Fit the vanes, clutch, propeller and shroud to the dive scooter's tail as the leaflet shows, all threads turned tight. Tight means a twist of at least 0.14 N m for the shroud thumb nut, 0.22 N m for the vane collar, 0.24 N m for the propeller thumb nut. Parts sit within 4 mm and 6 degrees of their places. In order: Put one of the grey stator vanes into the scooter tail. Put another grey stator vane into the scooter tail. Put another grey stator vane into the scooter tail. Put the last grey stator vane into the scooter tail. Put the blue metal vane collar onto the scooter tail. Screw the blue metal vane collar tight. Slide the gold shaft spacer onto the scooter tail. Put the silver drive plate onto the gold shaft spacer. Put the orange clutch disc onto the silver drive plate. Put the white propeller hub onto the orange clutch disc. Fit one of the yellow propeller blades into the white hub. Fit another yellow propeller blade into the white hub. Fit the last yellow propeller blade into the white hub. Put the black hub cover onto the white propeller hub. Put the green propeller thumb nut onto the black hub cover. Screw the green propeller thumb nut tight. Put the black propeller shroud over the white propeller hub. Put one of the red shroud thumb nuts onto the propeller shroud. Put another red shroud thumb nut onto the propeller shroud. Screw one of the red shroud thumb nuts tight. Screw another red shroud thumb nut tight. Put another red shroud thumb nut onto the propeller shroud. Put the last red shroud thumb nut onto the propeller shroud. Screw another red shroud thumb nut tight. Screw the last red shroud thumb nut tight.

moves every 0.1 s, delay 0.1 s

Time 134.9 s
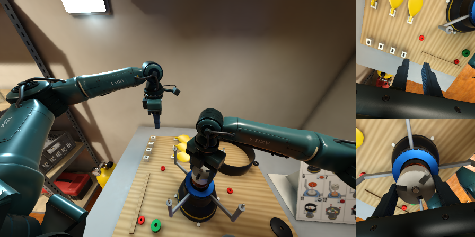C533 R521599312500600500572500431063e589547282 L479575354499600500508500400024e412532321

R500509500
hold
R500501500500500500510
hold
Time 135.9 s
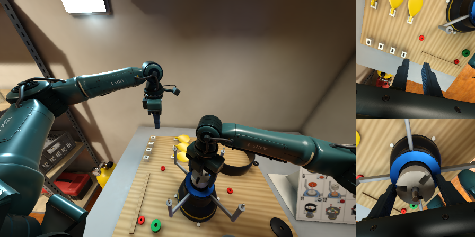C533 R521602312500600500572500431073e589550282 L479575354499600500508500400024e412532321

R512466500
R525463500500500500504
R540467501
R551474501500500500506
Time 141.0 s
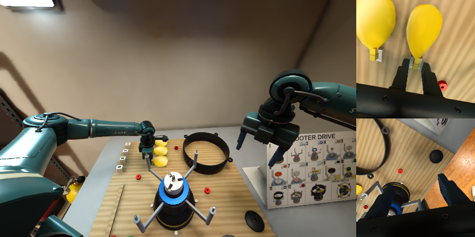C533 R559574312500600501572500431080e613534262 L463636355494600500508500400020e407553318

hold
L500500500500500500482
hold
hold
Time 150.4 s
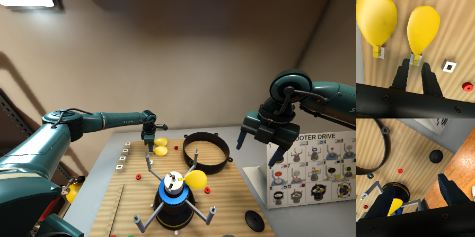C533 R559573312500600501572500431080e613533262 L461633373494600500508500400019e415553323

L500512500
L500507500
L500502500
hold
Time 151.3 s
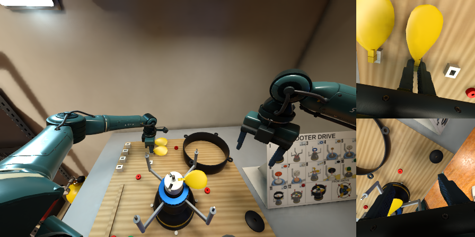C533 R559573312500600501572500431080e613533262 L461637373494600500508500400009e416555323

hold
L500487500
L501474498500498500500
L506464491500491499500
L512462483501482499500e489482496
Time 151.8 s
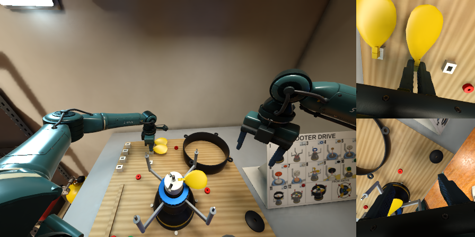C533 R559573312500600500572500431080e613533262 L461631373494600500509500400008e414553323

L519467474501472500500e492483497
L523475466501465500500
L525479464501462499500
L525479464501462499500
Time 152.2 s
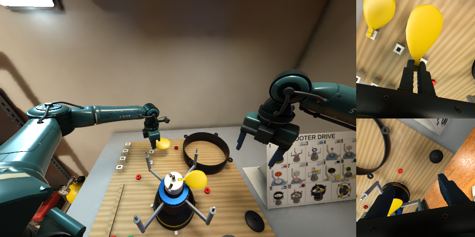C533 R559574312500600500572500431080e613534262 L469617362495600500546502411008e411546321

L525479464501462499500
L526478464501461499500
L526478464501461499500
L525479464501462499500e511490505
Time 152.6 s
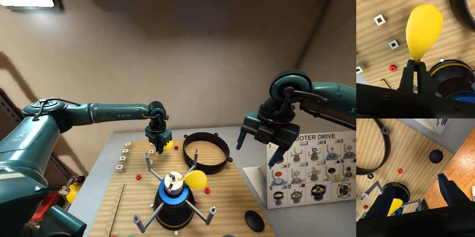C533 R559574312500600500572500431080e613534262 L480608346497600500588503452008e411544322

L525479464500462499500
L525479464500461499500
L525479464500461499500
L524479466500463499500
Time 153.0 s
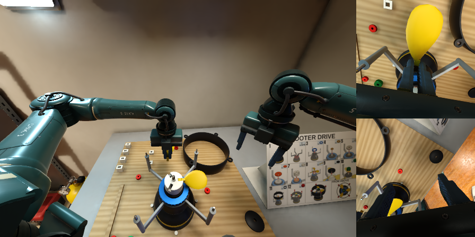C533 R559574312500600500572500431080e613534262 L491598330498600500600502509008e417540324

L521482470499468499500
L516486477499475499500
L508493488500486499500
hold
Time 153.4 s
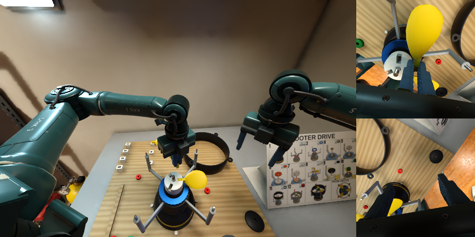C533 R559574312500600500572500431080e613534262 L500590317500600500584500554008e425536327

L500500500
hold
L499501499
L494502495500499500500
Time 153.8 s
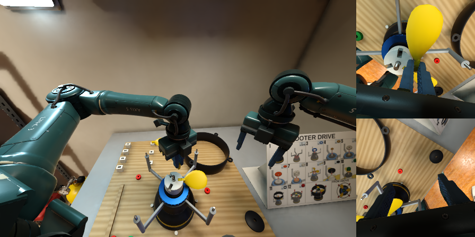C533 R559574312500600501572500431080e613534262 L500590316500600500582500557008e426536327

L487504491
L484504489500499500500
L484504490e486498494
L490505494
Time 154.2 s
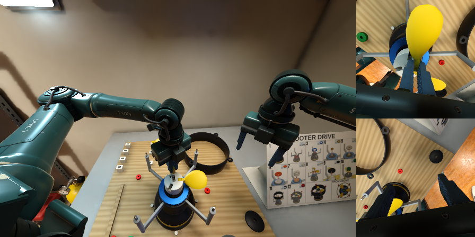C533 R559574312500600501572500431080e613534262 L495592312501600500581499558008e421537326

L497505498
L500505500
L500504500
L500503500
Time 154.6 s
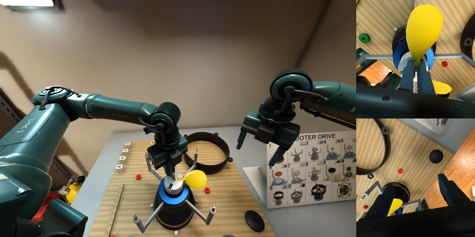C533 R559573312500600501572500431080e613533262 L493593311500600500581500558008e419536325

hold
hold
hold
L501508500
L501515500500501501500
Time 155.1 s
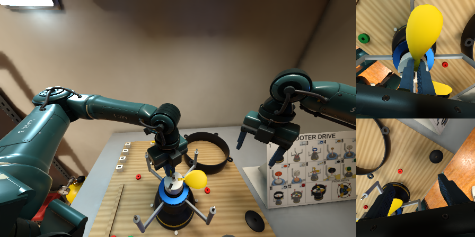C533 R559573312500600501572500431080e613533262 L493594311500600500581500558008e419537325

L500512499
L500504500500501500510
hold
hold
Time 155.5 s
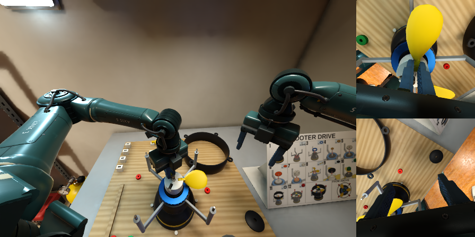C533 R559573312500600501572500431080e613533263 L493598311500600500582500557008e420539326

hold
hold
hold
L498486503500502500500
L496472509500507500500
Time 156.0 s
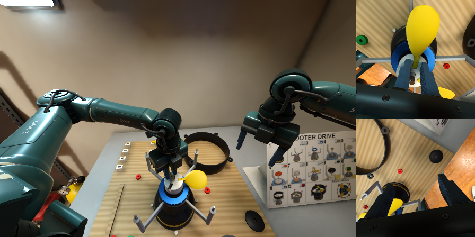C533 R559573312500600501572500431080e613533262 L493597311499600500583501556018e420539326

L489479525500519500500
L483497541500530501500
L479511548499534501500
L479518549499536501503e485507493
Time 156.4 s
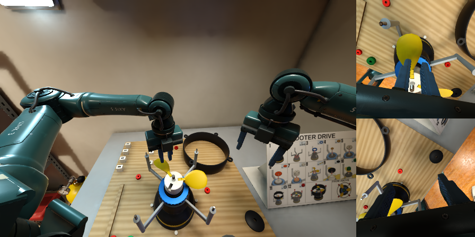C533 R559573312500600501572500431080e613533262 L488591324499600500596501526018e414537323

L479521548500536501500
L479521549500537501500
L479521549500537501500
L480521549500536500500
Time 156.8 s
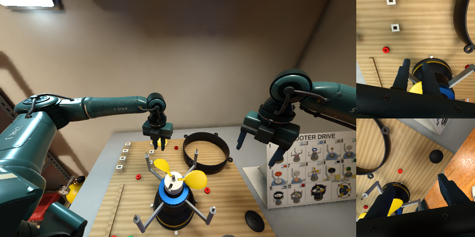C533 R559573312500600501572500431080e613533262 L479600346497600499596502472021e410541321

L480522549500536500500
L480521549500537501500
L480521549499536501500
L480521548499536501503
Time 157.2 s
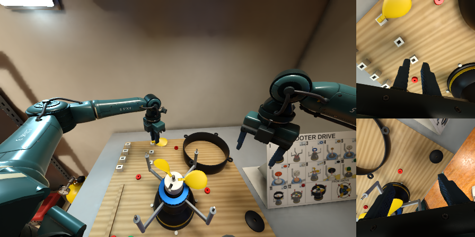C533 R559573312500600501572500431080e613533262 L470609367496600499567502426021e412545322

L480522548499536500500
L481524546499534500500
L485529537500527500500
L490533525501519501500
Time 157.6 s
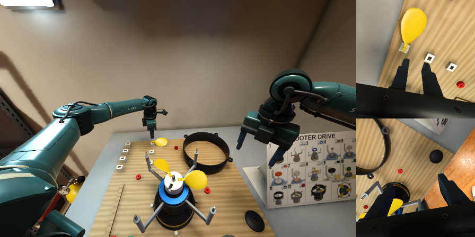C533 R559573312500600501572500431080e613533262 L461619387495600498522500402024e422550326

L496530513501510501500
L500523505501504500500
L501513501
hold
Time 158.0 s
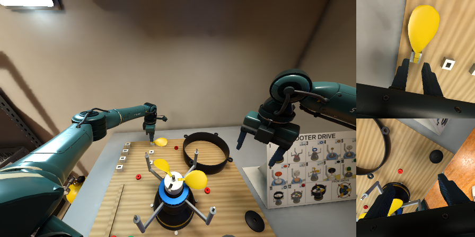C533 R559573312500600501572500431080e613533262 L459631392494600499508500400024e430556328

hold
hold
L501505500500500500495
L501511500500500500494
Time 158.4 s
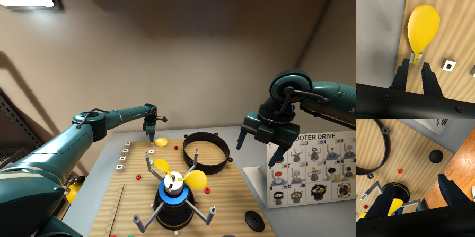C533 R559573312500600501572500431080e613533262 L459631392494600500508501400024e430557328

L501513500
L500511500
L500507500
L500503500500501500500
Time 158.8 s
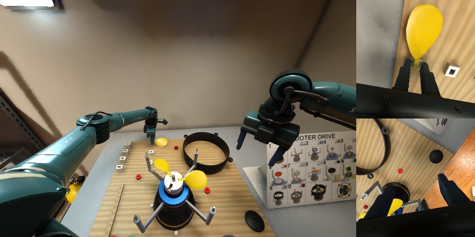C533 R559573312500600501572500431080e613533262 L460636392494600500508500400018e432559328

hold
hold
L500500499500500500482
hold
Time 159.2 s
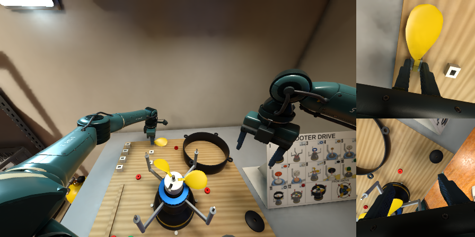C533 R559573312500600501572500431080e613533262 L460637392494600500507500400018e432560328

hold
hold
hold
hold
L500487500
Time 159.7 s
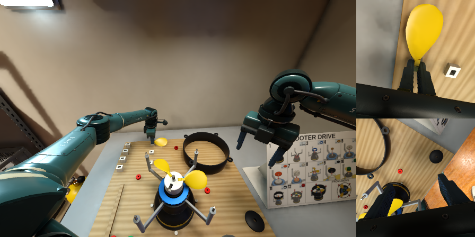C533 R559573312500600501572500431080e613533262 L460637392494600500507501400008e432559327

L500473499
L501462497500501500500e488478502
L502458495500504500500
L504456488499509500500
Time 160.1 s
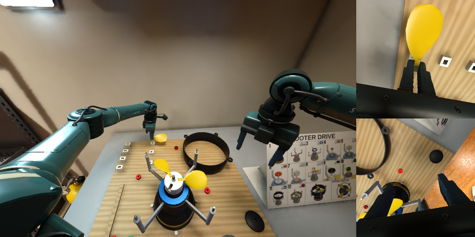C533 R559574312500600501572500431080e613534262 L460625392494600500506501400008e428554328

L506456480498514500500
L509458470498520499500
L512463462498526499500
L515469454498532499500
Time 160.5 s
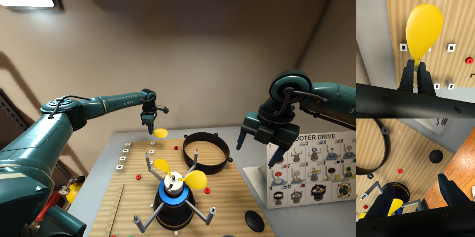C533 R559574312500600500572500431080e613534262 L463606381494600500481499402008e418545325

L517474448498536499500
L517477445498538499500
L518478445497538499500
L518479445497538499500e491492494
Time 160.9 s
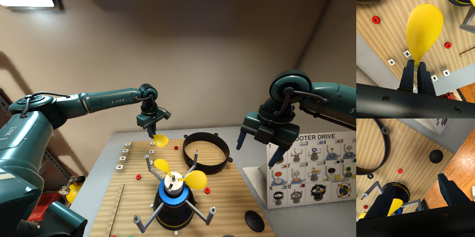C533 R559574312500600500572500431080e613534262 L470595358496600501432498426008e408540320

L518479445498539499500e493489495
L518478445498539498500
L518478444498539499500
L519478444498538499500
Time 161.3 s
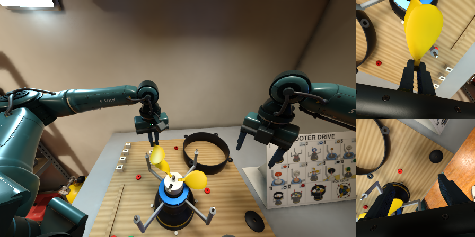C533 R559574312500600500572500431080e613534262 L477585334498600501403498476008e405536318

L518481445498538499500
L517494448498536499500
L516511454499532499500
L510525471499521499500e512506507
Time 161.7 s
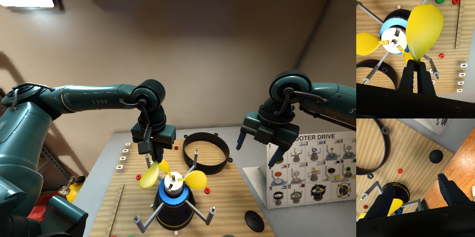C533 R559574312500600501572500431080e613534263 L484581311499600501405499530008e410533320

L504531488
L501521497499502500500
hold
L501500500
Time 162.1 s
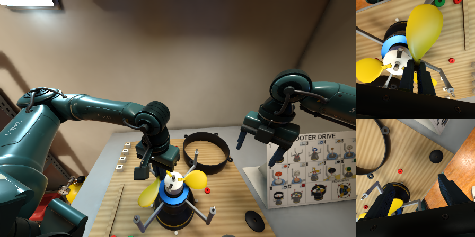C533 R559573312500600500572500431080e613533262 L486590305499600500410499543008e413536322

hold
L501500500
L508502496
L515504493500499500500
L518505491
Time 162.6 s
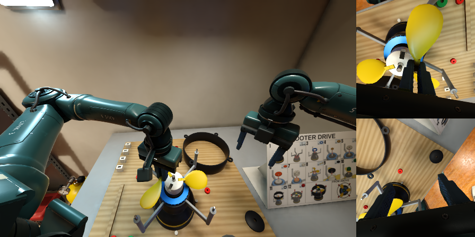C533 R559573312500600501572500431080e613533262 L489591304499600500410499543008e415536323

L517504492500499499500
L510504495
L503505498
L500505500
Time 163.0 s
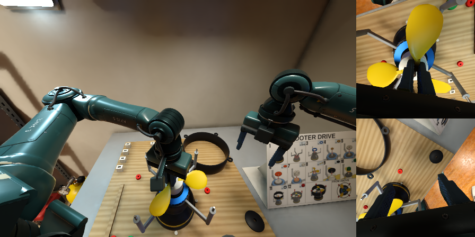C533 R559574312500600501572500431080e613533262 L494593301500600500409500541008e423537327

L500505500
hold
hold
hold
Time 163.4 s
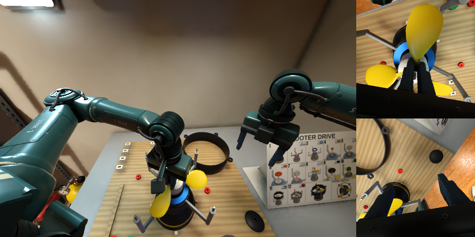C533 R559574312500600501572500431080e613533262 L494594301500600500409500542008e423538327

L500508500
L500515501500501500500
L500511501
L500503500500501500510
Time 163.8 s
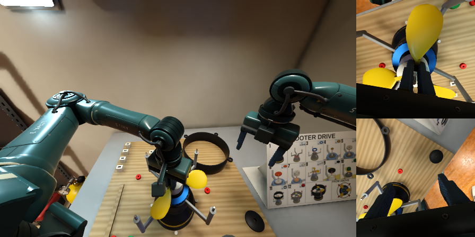C533 R559574312500600501572500431080e613534262 L494598301500600500409500542008e423540327

hold
hold
hold
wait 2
L498487502
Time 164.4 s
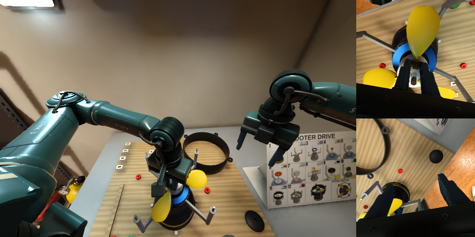C533 R559574312500600501572500431080e613534263 L494598301500600500410500543018e424540327

L496471503500500500514
L491462506
L485462510500500501527e481481491
L482469513e478484489
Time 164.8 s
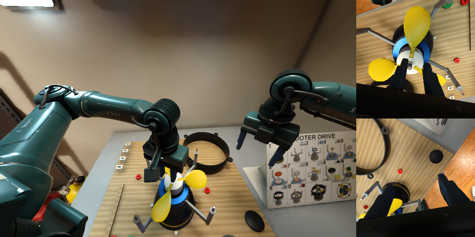C533 R559574312500600501572500431080e613534262 L491585303500600500410500543032e420535326

L482477513500500500517
L484483511
L487488508
L494494504
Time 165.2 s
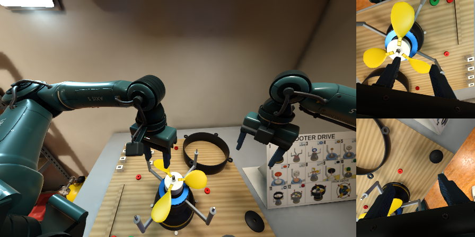C533 R559574312500600500572500431080e613534262 L484576308500600500410500543054e411531321

hold
L500500500
hold
hold
hold
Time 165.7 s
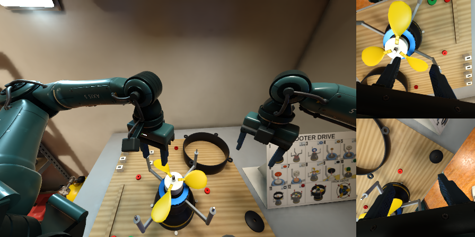C533 R559574312500600501572500431080e613534262 L483575309500600500410500543054e409531320

B497501505
B490503517
B481506534
B473509550
B467511560
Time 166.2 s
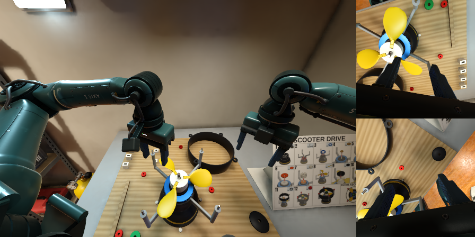C533 R559574312500600500572501431080e613534262 L483575309499600500410499543054e409531319

B465511562
B467510558
B474508548
B482505533
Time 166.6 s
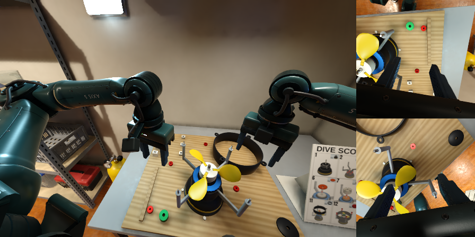C533 R559574312500600500572500431080e614534263 L483575309500600500410500543054e410531320

B492502515
hold
hold
hold
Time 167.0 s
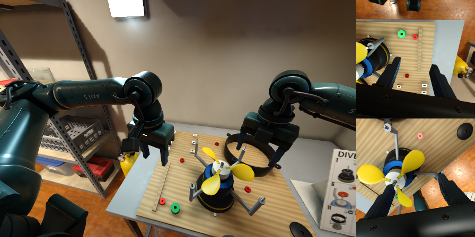C533 R559574312500600501572500431080e613534263 L483575309500600500410500543054e409531320

hold
hold
hold
R511511494
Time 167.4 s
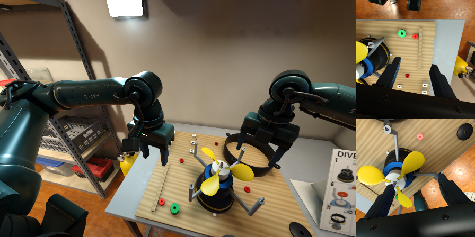C533 R559574312500600501572500431080e613534262 L483575309500600500410500543054e409531320

R523523486
R532531481
R536536479500499500500
R536538478
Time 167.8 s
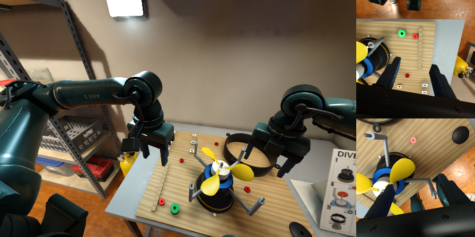C533 R568583307500600501572500431080e620539254 L483575309500600500410500543054e409531320

R536537478500499500500
R537537478
R537537478
R537537478
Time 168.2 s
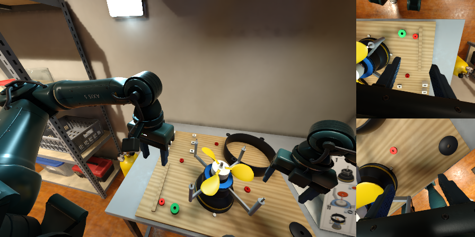C533 R584599297500600501573501432080e628546237 L483575309500600500410500543054e409531320

R537537478500499500500
R536537479
R533538481
R525538485
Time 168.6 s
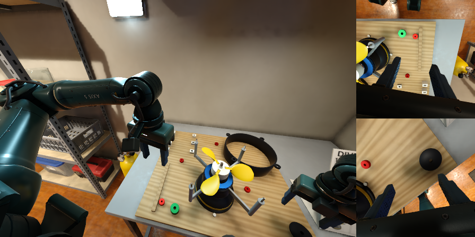C533 R600616288500600501574501432080e632551220 L483575309500600500410500543054e409531320

R516537491e500504493
R507531496
R502522499
R500512499
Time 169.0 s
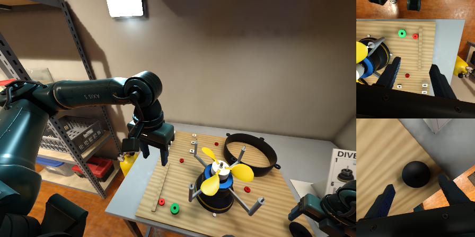C533 R608632283500600501574501432080e632553216 L483575309500600500410500543054e409531320

hold
R500500501500499500500
hold
hold
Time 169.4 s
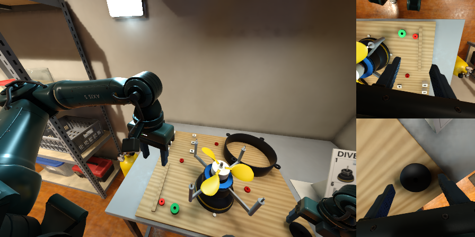C533 R608635283500600501574501433080e632554216 L483575309500600500410500543054e409531320

R500506500500500500494
R500513499500500500493
R500516499
R500514500
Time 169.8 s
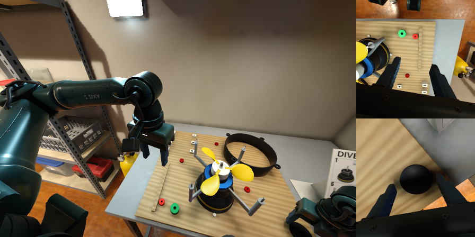C533 R608638283500600501574500433073e631555217 L483575309500600500410500543054e409531320

R500508500
hold
hold
R500501500500500500480
hold
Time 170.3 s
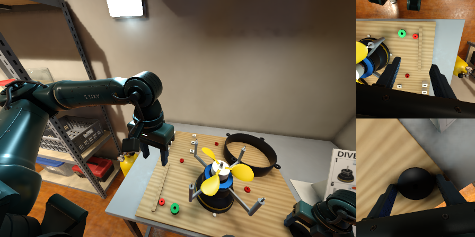C533 R608642283500600500574500433073e631557218 L483575309500600500410500543054e409531320

hold
hold
hold
hold
R499483501
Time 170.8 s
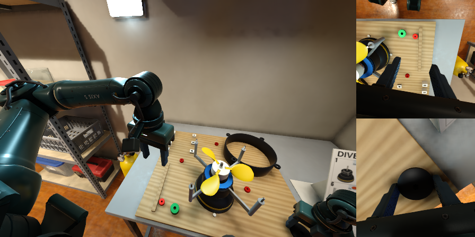C533 R608642283500600500574500433063e631557218 L483575309500600500410500543054e409531320

R497464502
R493450503
R488445506500499500500
R481445510499498500500
